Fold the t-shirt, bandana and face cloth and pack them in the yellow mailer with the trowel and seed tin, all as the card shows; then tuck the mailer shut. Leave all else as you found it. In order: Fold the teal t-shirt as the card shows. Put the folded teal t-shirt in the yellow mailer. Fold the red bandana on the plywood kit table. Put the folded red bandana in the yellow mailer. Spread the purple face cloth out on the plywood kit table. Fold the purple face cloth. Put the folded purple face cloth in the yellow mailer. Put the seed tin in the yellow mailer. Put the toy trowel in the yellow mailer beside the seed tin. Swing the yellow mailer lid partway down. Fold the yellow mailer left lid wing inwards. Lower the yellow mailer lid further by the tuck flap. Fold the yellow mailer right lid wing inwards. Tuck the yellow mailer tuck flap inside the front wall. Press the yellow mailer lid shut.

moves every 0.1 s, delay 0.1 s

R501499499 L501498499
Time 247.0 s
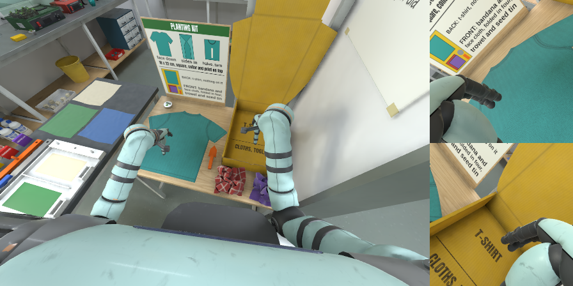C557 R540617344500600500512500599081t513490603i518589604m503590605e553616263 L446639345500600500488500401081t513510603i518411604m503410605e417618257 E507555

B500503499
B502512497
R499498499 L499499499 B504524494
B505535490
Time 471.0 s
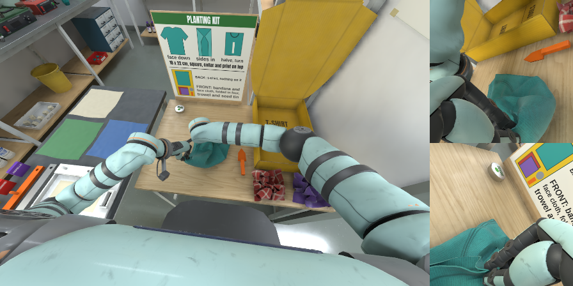C558 R485642349510599498480504598000t513532606i519542606m503540605e554579302 L472625317499600504427502432000t512471605i516459605m503459605e395604265 E507555

R503497508500497504500 L496501497499499499500
R503498508500496505500 L497501497
R503498507500495505500 L498501497
R503498507501496505500 L498500497499499499500t502484495i501510496
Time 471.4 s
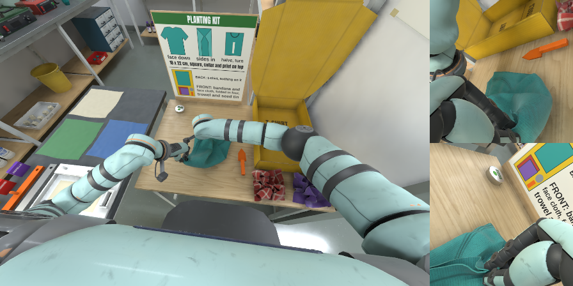C558 R486642354507600498477503597000t513532606i519542606m503540605e555579302 L470626316500600503427501431000t512471605i516459605m503459605e394604263 E507555

R503498507501497504500 L498501497t501488497i501507497m501503499
R502498506501497504500 L498501497499500500500t501489497i501506498m501502499
R502498506501497504500 L498501497499500500500
R503498504501497503500 L499501498499499500500
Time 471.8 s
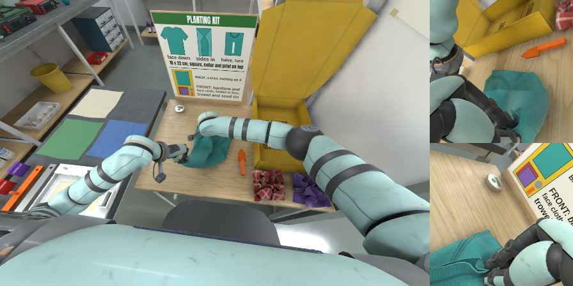C558 R486641357501600500472500596000t513532606i519542606m503540605e558579303 L469627315500600501428501431000t513472606i518459605m504459605e392603261 E507555

R503498501501497503500 L500501499
R505498499500497502500 L500501499
R509498497500498501500 L500501499
R513497495500498500500e515496501 L500501499
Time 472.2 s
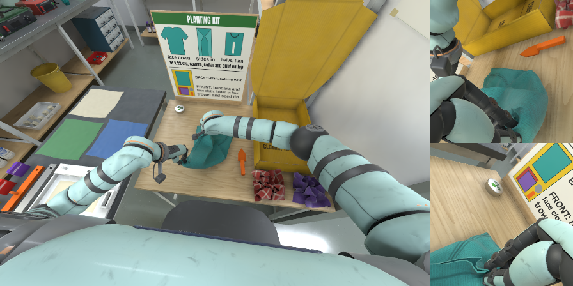C558 R488641358497600500468499595000t513532606i519542606m503540605e561578303 L468628315500600500428500430000t513472606i518459605m504458605e392603260 E507555

R518496494500498500500e519495501 L500500499500501500500
R522495492500497500500 L500500499
R525495490500497500500 L501501499
R526495490499497500500
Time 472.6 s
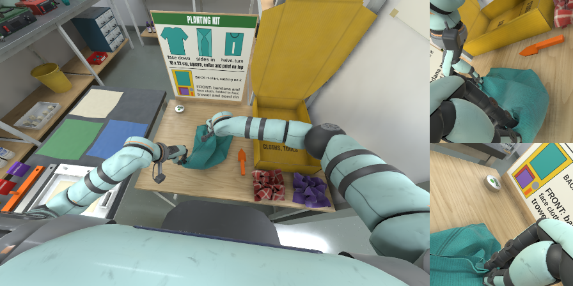C558 R496640355497600501464498593000t513532606i519542606m503540605e570577303 L468629315500600500428500431000t513472606i518459605m504458605e392603259 E507555

R526495490499497500500 L501500500
R524495489500497500500 L500501500500501500500
R520495488500498500500 L500501500
R517494487500497500500 L500501500
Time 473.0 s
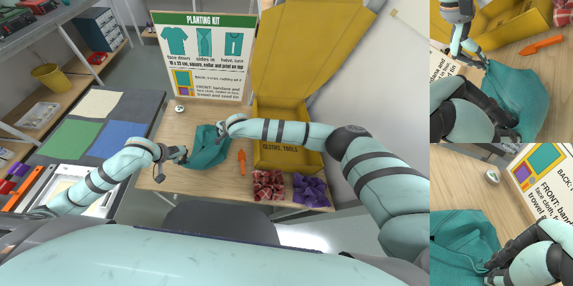C558 R506639351497600500460499592000t513532606i519542606m503540605e582576300 L468630315501600500427500431000t513472606i518459605m504458605e392603259 E507555

R514494486500496500500 L500502499
R512495483499496500500e517493496 L500502499
R512494479499497500500e517493495 L501502500
R511494477500497500500 L501502500
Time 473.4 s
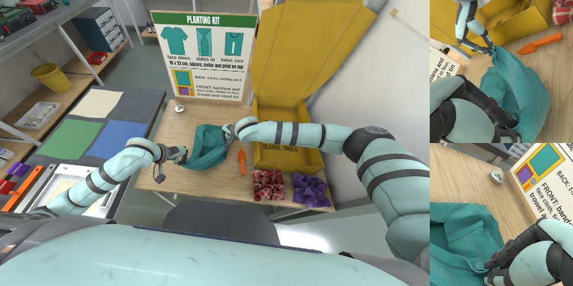C558 R512637345497600500456499590000t513532606i519542606m503540605e591574298 L468631316501600500427500431000t513472606i518459605m504458605e392603259 E507555

R509494477500496500500 L500502499
R508495477500496500500 L500503499
R507496477500496500500 L500503500
R505497478499496499500 L500503499
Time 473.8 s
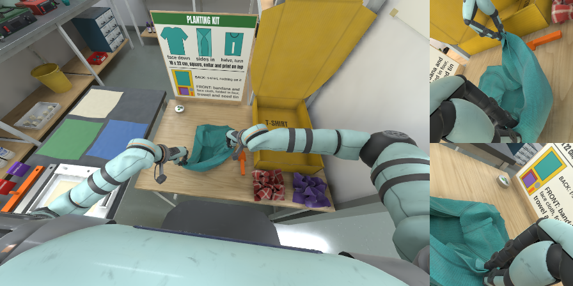C558 R516634334497600500450498587000t513532606i519542606m503540605e598573294 L468633316501600500427500431000t513472606i518459605m504458605e392604258 E507555

R504497480499497499500 L500503499
R504498482500498500500 L500502499
R503499484500498500500 L501502499
R503500485500498500500 L501502499
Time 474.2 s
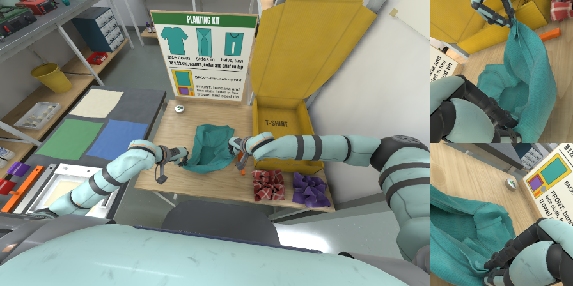C558 R518634327498600500447499585000t513532606i519542606m503540605e603573291 L468635316500600500427500431000t513472606i518459605m504458605e392604257 E507555

R503501485 L500502499
R502502485499499500500 L500502499
R502502486499498500500 L500502499
R502502488 L500502499
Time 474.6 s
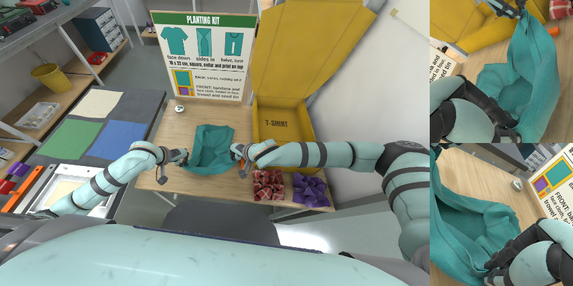C558 R519635320498600499445499583000t513532606i519542606m503540605e605575288 L468637316500600500427500431000t513472606i518459605m504458605e393605257 E507555

R501503489500499500500e502502497 L500501499
R501503489500499500500e502502497 L501501499
R501502490500499500500e502503497 L501501500
R501503490500499500500e502504496 L500501500
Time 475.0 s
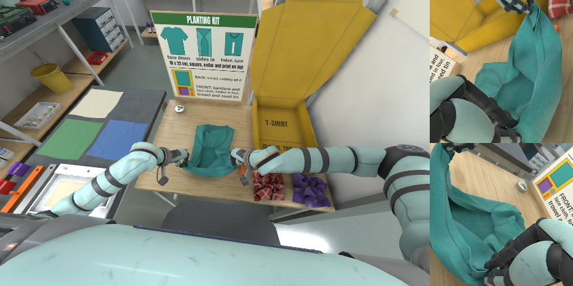C558 R520637315498600499443499582000t513532606i519542606m503540605e606576286 L468638316501600500427500431000t513472606i518459605m504458605e393605256 E507555

R500503491e501504497 L500501499
R500502492500499500500
R500503493 L500501499
R500502494500499500500
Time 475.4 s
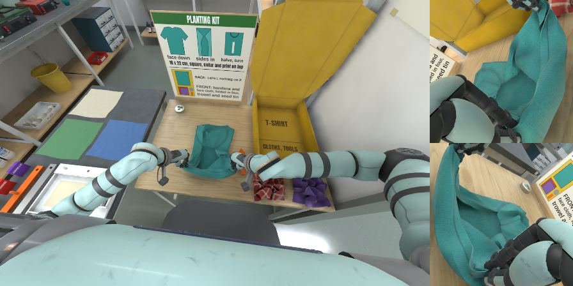C558 R520638312498600499442499581000t513532606i519542606m503540605e607577285 L468639316501600500427500431000t513472606i518459605m504458605e393605256 E507555

R500501495 L500500499
R500501496
hold
L500499499
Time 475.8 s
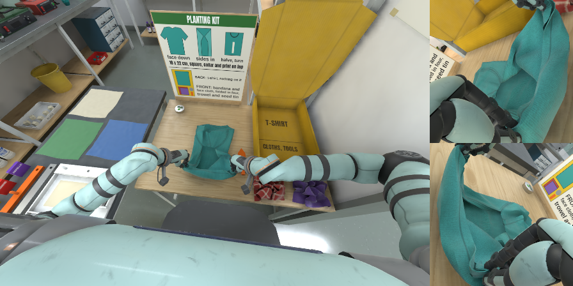C558 R520640310498600499441499581000t513532606i519542606m503540605e607579284 L468639316500600500427500431000t513472606i518459605m504458605e393605256 E507555

hold
hold
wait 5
R500495501501500500500t502519493i497488495m501495498 L499495502m500503499
R501491504502501501500i497487494 L498492505501499499500t500488497i499507498
